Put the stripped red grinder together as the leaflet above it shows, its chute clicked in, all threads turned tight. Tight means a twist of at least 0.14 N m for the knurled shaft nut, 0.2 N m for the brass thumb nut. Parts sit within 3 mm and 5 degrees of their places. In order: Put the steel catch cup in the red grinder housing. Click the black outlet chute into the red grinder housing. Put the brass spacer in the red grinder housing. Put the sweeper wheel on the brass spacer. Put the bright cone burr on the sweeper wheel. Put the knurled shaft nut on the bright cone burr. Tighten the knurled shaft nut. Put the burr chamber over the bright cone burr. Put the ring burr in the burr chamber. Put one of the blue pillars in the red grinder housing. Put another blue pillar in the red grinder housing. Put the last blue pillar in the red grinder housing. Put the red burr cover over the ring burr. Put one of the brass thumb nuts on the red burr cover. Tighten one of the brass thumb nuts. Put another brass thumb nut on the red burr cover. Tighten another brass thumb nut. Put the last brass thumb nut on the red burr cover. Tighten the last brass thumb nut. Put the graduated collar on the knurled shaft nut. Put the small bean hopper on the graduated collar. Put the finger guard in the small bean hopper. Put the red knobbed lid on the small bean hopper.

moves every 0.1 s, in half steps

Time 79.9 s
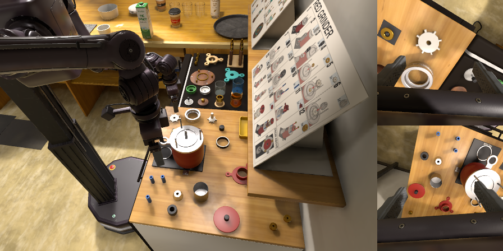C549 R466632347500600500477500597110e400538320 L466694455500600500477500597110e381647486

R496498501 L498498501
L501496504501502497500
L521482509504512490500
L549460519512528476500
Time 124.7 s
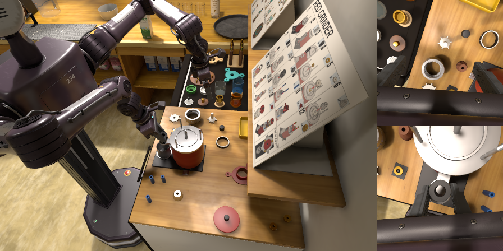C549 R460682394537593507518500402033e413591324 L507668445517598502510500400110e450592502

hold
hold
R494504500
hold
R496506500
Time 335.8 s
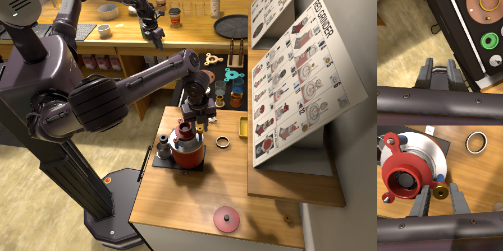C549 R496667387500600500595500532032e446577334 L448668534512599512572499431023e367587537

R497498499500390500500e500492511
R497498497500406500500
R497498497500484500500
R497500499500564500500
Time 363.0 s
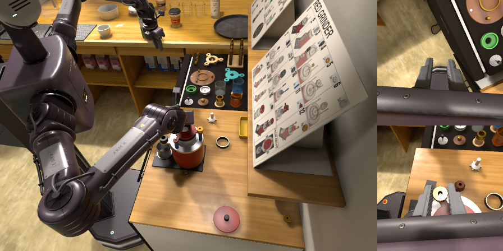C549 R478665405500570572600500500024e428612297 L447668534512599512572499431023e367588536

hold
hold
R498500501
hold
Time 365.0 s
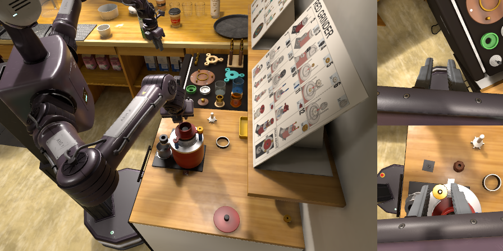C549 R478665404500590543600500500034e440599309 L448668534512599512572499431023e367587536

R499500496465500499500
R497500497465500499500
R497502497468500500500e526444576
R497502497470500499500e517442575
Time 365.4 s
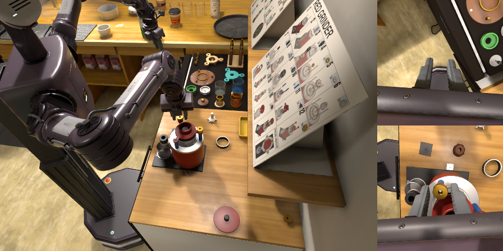C549 R478666404500598518600500500034e447589323 L448668534512599512572499431023e367587536

R499500496474500500500e512452566
R497500497480500499500
R499500496487500499500e504474542
R499500496491500499500
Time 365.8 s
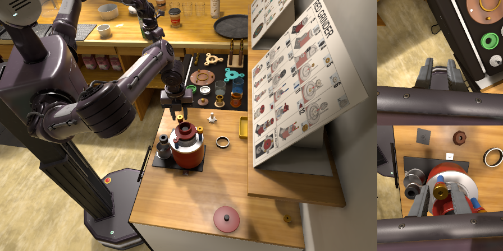C549 R478666403500600502600500500034e449580334 L447668534512599512572499431023e367587536

R499500496496500500500
hold
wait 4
R499500496
hold
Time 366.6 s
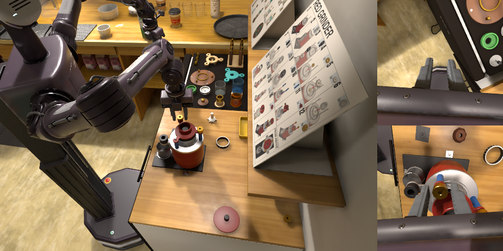C549 R478666403500600500600500500034e449580336 L447668534512599512572499431023e367587536

R499500496500500500466
hold
hold
hold
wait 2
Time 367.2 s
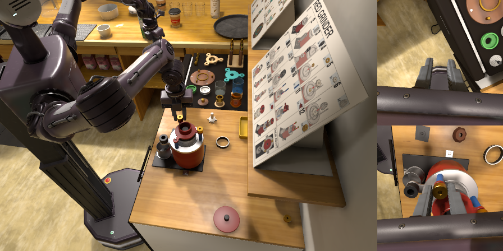C549 R478666403500600500600500500024e449580336 L447668534512599512572499431023e367587536

hold
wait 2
R497500499500544500500e502502506
R497500499501590502500e499494509
R497500499501606502500
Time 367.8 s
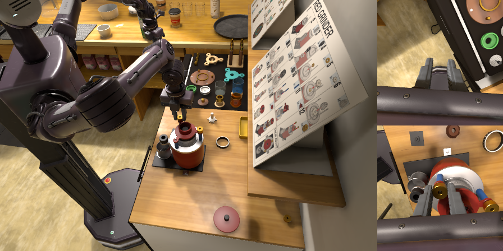C549 R478666403500600500595500467024e449579336 L447668534512599512572499431023e367587536

R499500498500608500500e506506504
R499500498500608500500e499496507
R499500498500608500500
R499500498500606500500e505508502
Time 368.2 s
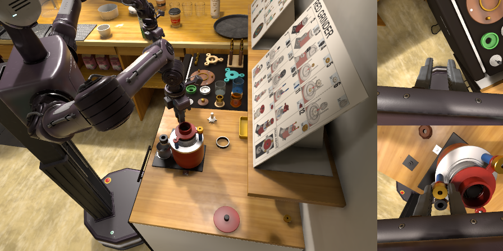C549 R478666403500600500541500409024e449580336 L447668534512599512572499431023e367588536

R499500498500608500500e500494506
R499500498500608500500
R499500498500608500500e505506502
R499500498500608500500e499496507
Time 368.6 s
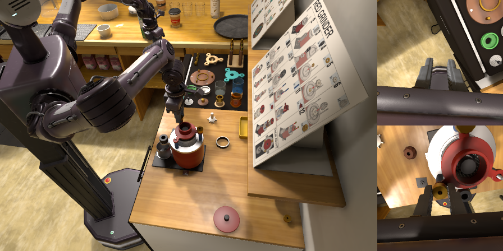C549 R478667403500600500461500408024e449580336 L447668534512599512572499431023e367587536

R499500498500608500500e499496507
R499500498500606500500
R499500498500606500500e502498506
R499500498500608500500e500494506
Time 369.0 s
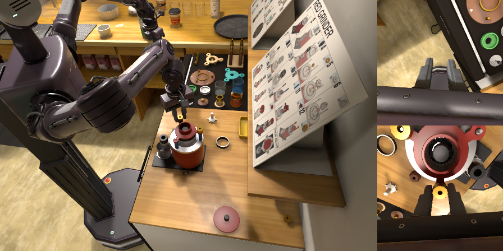C549 R478667403500600500406500465024e449579336 L448668534512599512572499431023e367588536

R499500498500608500500e501500504
R499500498500608500500e500496504
R499500498500608500500
R499500498500606500500e505506502
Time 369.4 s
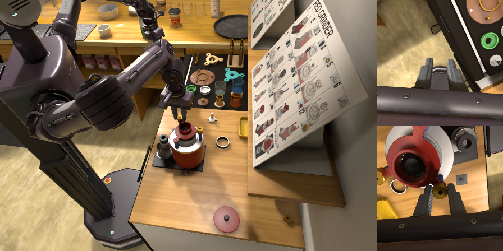C549 R478667403500600500410500544024e449579336 L447668534512599512572499431023e367587536

R499500498500606500510e498496505
R497500499500608500508
R497500499500600500500e506508500
R499500496500562500500
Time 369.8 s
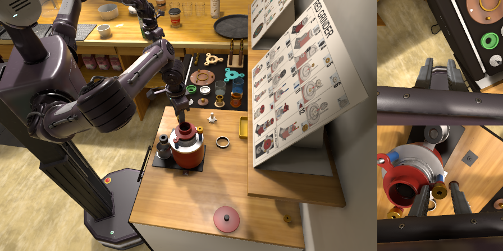C549 R478667403500600500468500595034e449580336 L448668534512599512572499431023e367588536

R499498496500522500500
R497498497
hold
hold
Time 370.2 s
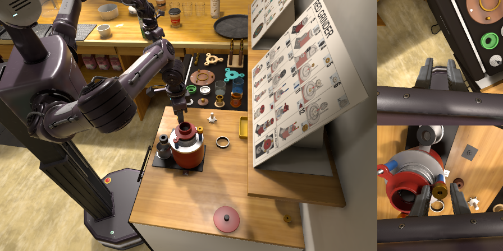C549 R478667403500600500478500598032e449580336 L447668534512599512572499431023e367588536

hold
hold
hold
R499500496
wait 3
R499500496500454500500
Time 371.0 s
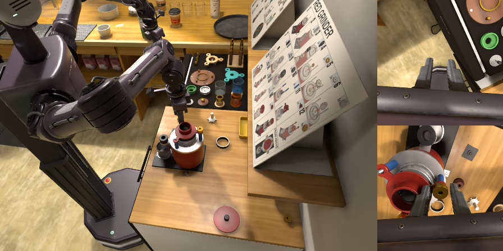C549 R478667403500600500473500596032e449580336 L447668534512599512572499431023e367588536

R499500496500408500500e495486509
R497498499500392500500
R497498499502390499500e491482510
R497498499500390500500
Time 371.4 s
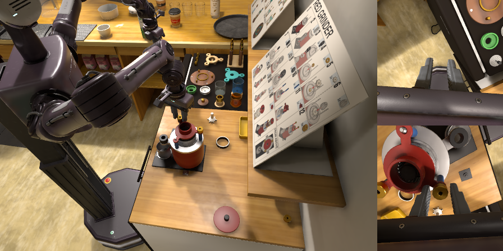C549 R478667403500600500412500547032e448577337 L447668534512599512572499431023e367587536

R499498498500390500500
R499498498500390500500e492482512
R499500496502392499500e495490509
R499500496500392500500e501500504
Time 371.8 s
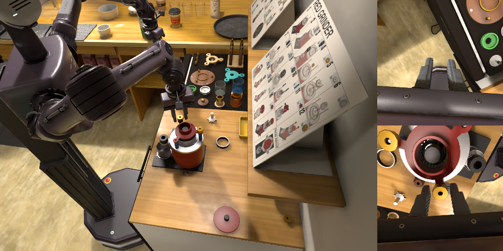C549 R478667403500600500406500466032e446574338 L447668534512599512572499431023e367587536

R499498496500390500500
R499498498502390499500e503504503
R497498499502390499500
R497500499500390500500e504502505
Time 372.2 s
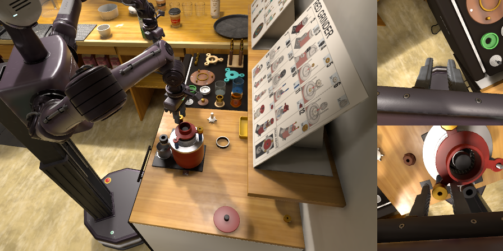C549 R478667403500600500462500407032e446574338 L448668534512599512572499431023e367588536

R497498499500390500500
R499500496500390500500e501500504
R499498496502392499500e504506500
R499500496502392499500
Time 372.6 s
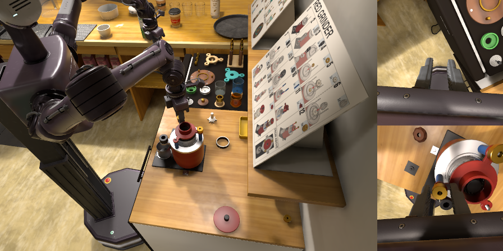C549 R478667403499600500542500409032e446574338 L447668534512599512572499431023e367588536

R499500498502390499500e502500506
R497498499500390500500e504502505
R497498497500390500500
R499498498500390500500e503504503
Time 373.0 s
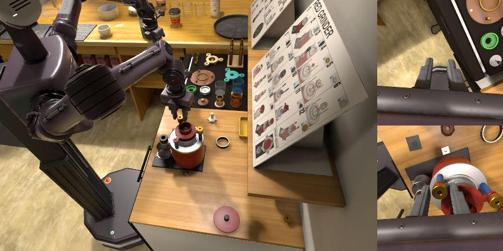C549 R478667403500600500596500471032e445573338 L448668534512599512572499431023e367588536

R499500498500390500500
R499500496502392499500e503502503
R497498497502390499500e503502501
R497500497500390500500
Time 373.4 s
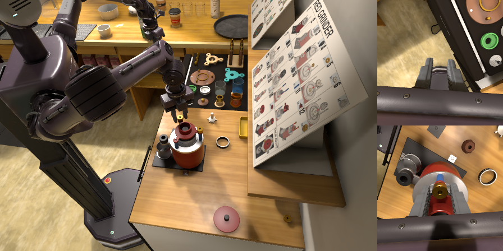C549 R478667403500600500586500551032e445574338 L448668534512599512572499431023e367588536

R497500499500390500468
R499498498500390500500
R497498499500406500500
R497500497500484500500
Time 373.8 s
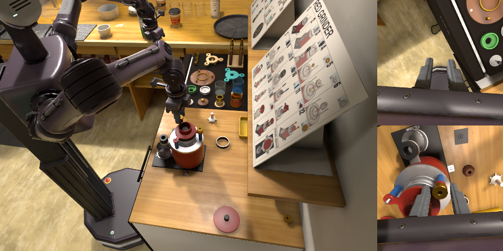C549 R478667403500600500533500594025e444571340 L447668534512599512572499431023e367588536

R499500496500564500500e508510499
R499500496500602500500
R499500496500610500500
R499500496500610500500
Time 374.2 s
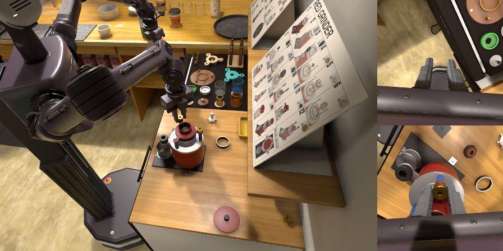C549 R478667403500600500589500547023e446574338 L447668534512599512572499431023e367588536

R499500496500608500500e512516497
R499500496500608500500
R499500496500610500500
R499500496500610500500
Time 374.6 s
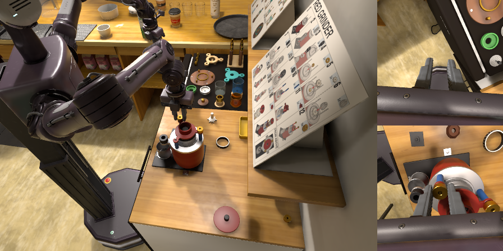C549 R478667403500600500594500466023e448578336 L447668534512599512572499431023e367588536

R499500496500608500500e509514501
R499500496500608500500e502500506
R499500496500610500500e501496508
R499500496500608500500
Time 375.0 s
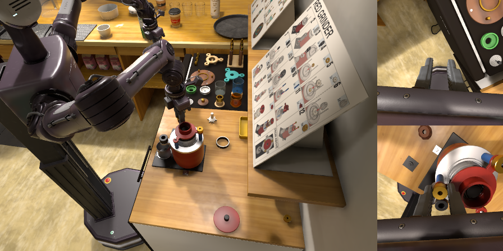C549 R478667403500600500539500408023e449579336 L447668534512599512572499431023e367588536

R499500496500608500500e502502506
R499500496500608500500e499494509
R499500496500608500500
R499500496500610500500e504502505
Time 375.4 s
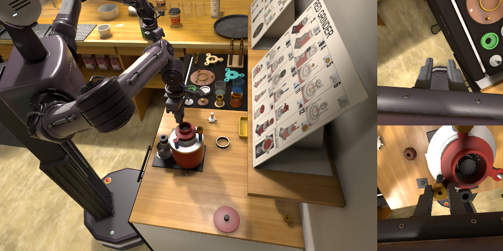C549 R478667403500600500459500409023e449580336 L447668534512599512572499431023e367587536

R499500496500610500500e501496508
R499500496500608500500
R499500496501608502500e502502506
R499500496501610502500e499494509
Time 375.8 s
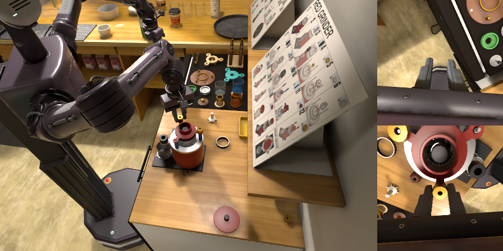C549 R478667403500600501405500468023e449580336 L447668534512599512572499431023e367588536

R499500496500608500500
R499500496498608501500e503502507
R499500496498610501500e499496509
R499500496500610500500
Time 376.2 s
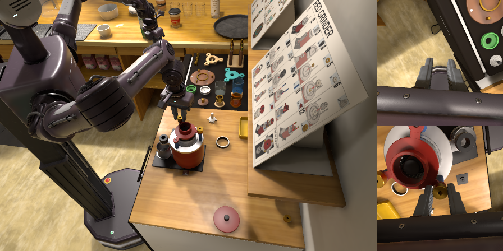C549 R478667403500600500413500549023e449580336 L447668534512599512572499431023e367588536

R499500496500608500510e506504504
R499500496500608500509
R499500496500602500500e505508502
R499500496500564500500
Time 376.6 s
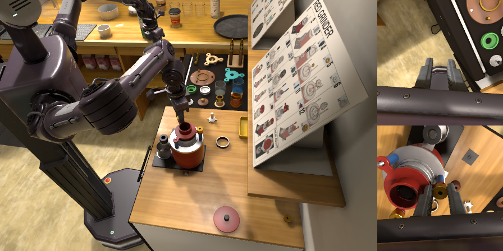C549 R478667403500600500470500595024e450581335 L447668534512599512572499431023e367588536

R499500496500522500500
hold
R499498498
hold
R497498499
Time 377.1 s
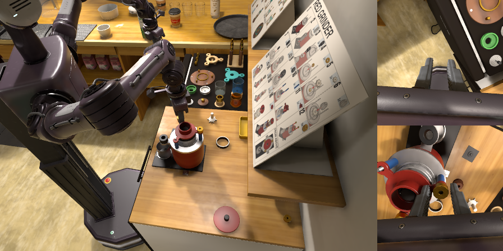C549 R478667403500600500474500596032e450581335 L448668534512599512572499431023e367588536

hold
hold
hold
R499500498500454500500
R499500498500408500500e497488508
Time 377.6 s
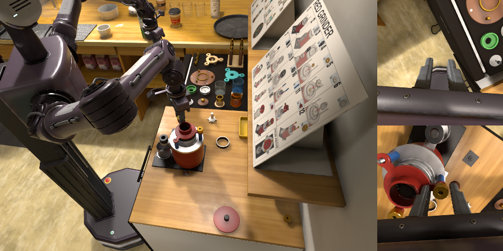C549 R478667403500600500451500587032e450581336 L448668534512599512572499431023e367588536

R497498497500392500500
R497498497500392500500e492482507
R497498499502392499500
R497500499500392500500e491482510
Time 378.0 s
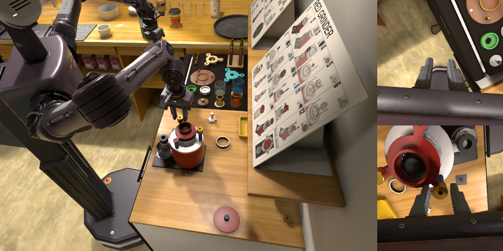C549 R478667403500600500403500524032e448578336 L447668534512599512572499431023e367588536

R499500496500392500500
R499498498500390500500
R499498498500390500500
R499500496502392499500e500496504
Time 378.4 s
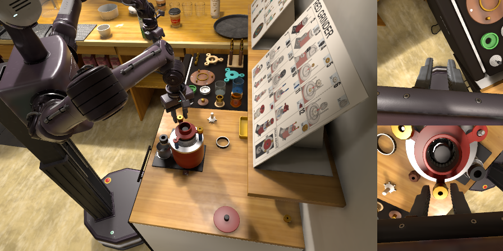C549 R478667403499600500417499445032e446574338 L447668534512599512572499431023e367588536

R499498496502392499500
R499498496502392499500e503504503
R497498499500392500500
R497500499500392500500
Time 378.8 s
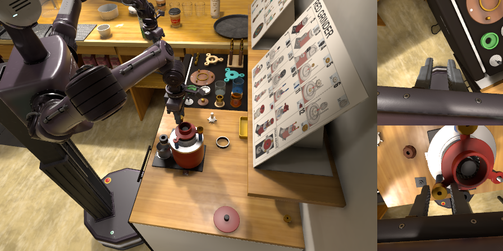C549 R478667403499600500484500401032e446574338 L448668534512599512572499431023e367588536

R499498498501390497500e505504502
R499500496500390500500
R499500496500392500500e505506502
R499498498502392499500
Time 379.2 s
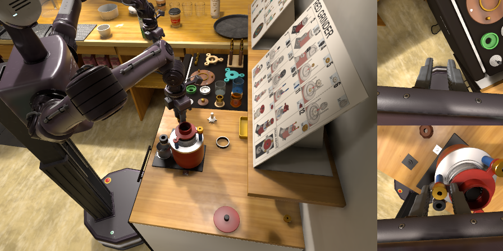C549 R478667403500600500562500421032e446574338 L447668534512599512572499431023e367588536

R497500497502390499500
R497498499500390500500e504502505
R497498497500392500500
R499500496500392500500e507508501
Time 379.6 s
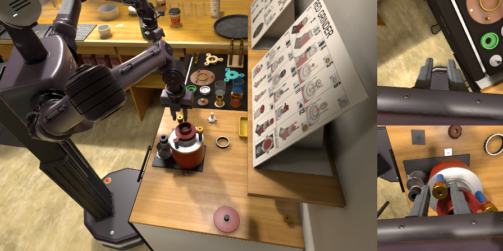C549 R478667403500600500600500492032e445574338 L447668534512599512572499431023e367588536

R499500498500392500500
R499500498500392500500e504504505
R499498498502390499500
R497498497500390500468
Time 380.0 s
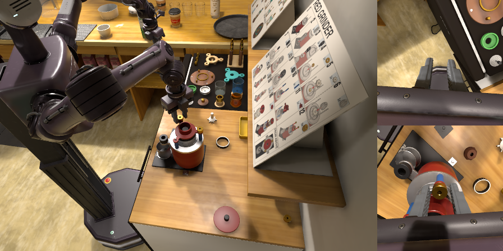C549 R478667403500600500573500568032e446574338 L448668534512599512572499431023e367588536

R497498497500392500500
R497500497500406500500
R499500498500482500500
R499500496500566500500
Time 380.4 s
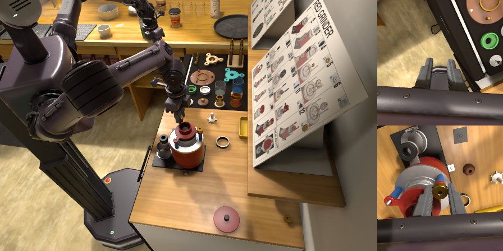C549 R478667403500600500545500589024e444572339 L447668534512599512572499431023e367588536

R499500496500602500500
R499500496500608500500
R499500498500610500500
R499500498500610500500
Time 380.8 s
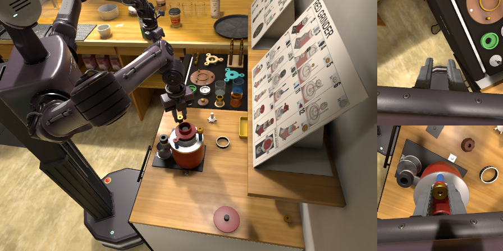C549 R478667403500600500596500528024e447577337 L447668534512599512572499431023e367588536

R499500498500610500500e510514498
R499500498500608500500
R499500498500608500500
R499500498500610500500e503500503
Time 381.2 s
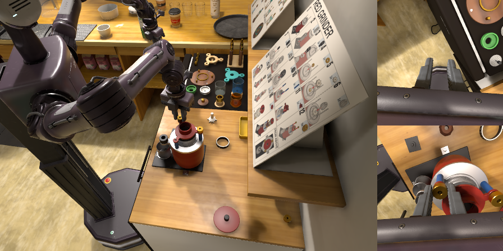C549 R478667403500600500585500448024e449580336 L447668534512599512572499431023e367588536

R499500498500610500500
R499500498500608500500e503504503
R499500498500608500500e498494505
R499500498500608500500
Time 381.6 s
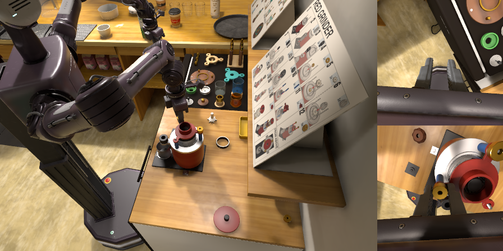C549 R478667403500600500520500402024e449579336 L447668534512599512572499431023e367588536

R499500498500610500500e505506502
R501500497500610500500e499494507
R500500496500608500500
R500500496500608500500e505506502
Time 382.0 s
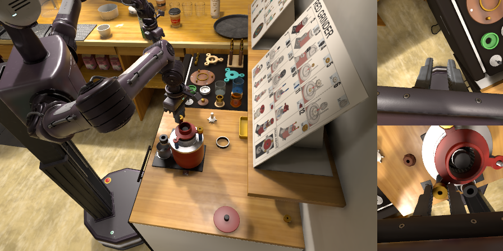C549 R478667403500600500441500419024e449580336 L447668534512599512572499431023e367588536

R500500496500610500500e499494507
R500500496500610500500
R499500496498608501500e506506504
R499500496498608501500e499494509
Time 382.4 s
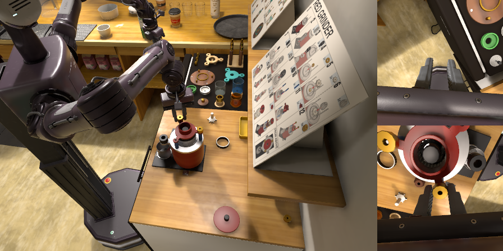C549 R478667403500600500401500489024e449581336 L447668534512599512572499431023e367588536

R499500496500608500500e499494507
R499500496500610500500e504502505
R499500496500610500500e500496506
R499500496500608500510
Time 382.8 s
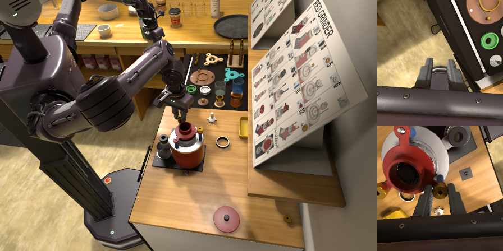C549 R478667403500600500425500566024e449579336 L447668534512599512572499431023e367587536

R499500496500608500508e507510501
R499500496501602502500
R499500496501564502500
R497498497500522500500
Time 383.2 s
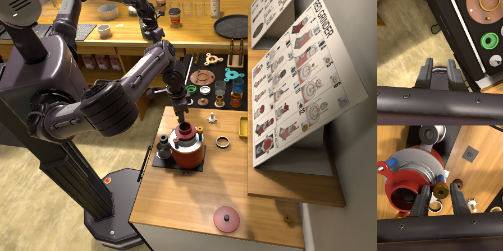C549 R478667403500600500474500597032e450582335 L448668534512599512572499431023e367588536

hold
R497498499
hold
hold
hold
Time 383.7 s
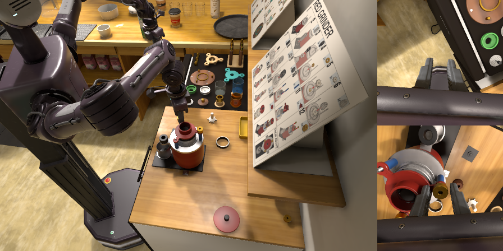C549 R478667403500600500474500597032e450582335 L447668534512599512572499431023e367588536

R499500496500454500500e497492508
R497500497500408500500
R497498499500392500500e493482509
R497498499500392500500
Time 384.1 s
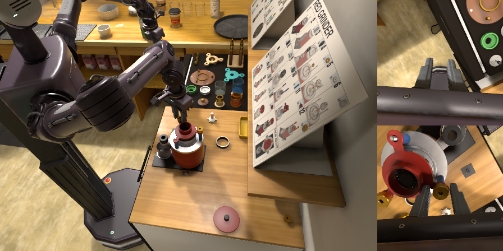C549 R478667403500600500421500561032e449579336 L448668534512599512572499431023e367588536

R499498498502392499500
R499500498502392499500e493484509
R499498496500390500500
R497498497500390500500
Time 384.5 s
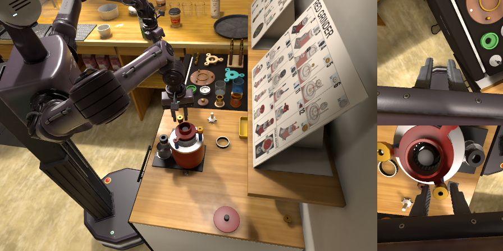C549 R478667403499600500401499483032e447576337 L448668534512599512572499431023e367587536

R497500499500392500500
R499500498502392499500e499496507
R499498498502392499500
R499498496502392499500e503504503
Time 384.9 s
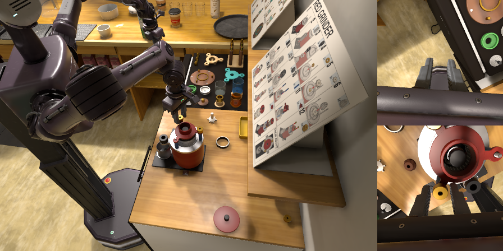C549 R478667403499600500445500416032e446574338 L447668534512599512572499431023e367588536

R499498496499390498500
R499500498499390498500e504504505
R497498499500392500500
R497500497501392502500
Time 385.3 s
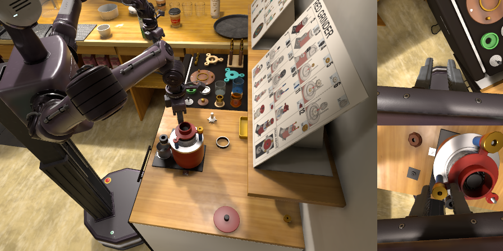C549 R478667403500600500525500403032e446574338 L448668534512599512572499431023e367588536

R499498498502392499500e504504500
R499500496502392499500
R499500496500390500500e505506502
R497498499500390500500
